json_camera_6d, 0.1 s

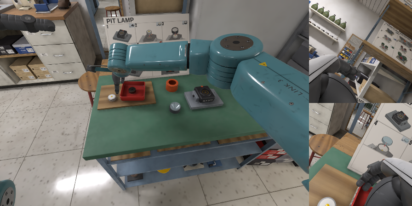R -158 -76 590, -23 66 72, -1 -74 68, 56, tips 15 12 124, 21 81 126, 4 84 125. L -202 -162 220, 75 -44 49, 61 75 -26, 96, tips 15 12 123, 21 -106 124, 4 -106 125. Base. Camera 453, 0 -68 -73
{"right": {"position": [-0.158, -0.076, 0.590], "rotation": [-0.973, -0.147, -0.178, -0.012, -0.737, 0.675], "gripper": 0.056, "thumb": [0.015, 0.012, 0.124], "index": [0.021, 0.081, 0.126], "middle": [0.004, 0.084, 0.125]}, "left": {"position": [-0.202, -0.162, 0.220], "rotation": [0.253, -0.501, -0.828, 0.611, 0.746, -0.264], "gripper": 0.096, "thumb": [0.015, 0.012, 0.123], "index": [0.021, -0.106, 0.124], "middle": [0.004, -0.106, 0.125]}, "base": [0.000, 0.000, 0.000]}

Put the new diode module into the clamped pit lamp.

{"right": {"position": [-0.169, -0.068, 0.588], "rotation": [-0.974, 0.061, -0.216, -0.192, -0.725, 0.661], "gripper": 0.051, "thumb": [0.015, 0.017, 0.124], "index": [0.021, 0.078, 0.126], "middle": [0.004, 0.082, 0.125]}, "left": {"position": [-0.202, -0.162, 0.220], "rotation": [0.253, -0.501, -0.828, 0.611, 0.746, -0.265], "gripper": 0.096, "thumb": [0.015, 0.012, 0.123], "index": [0.021, -0.106, 0.124], "middle": [0.004, -0.106, 0.125]}, "base": [0.000, 0.000, 0.000]}
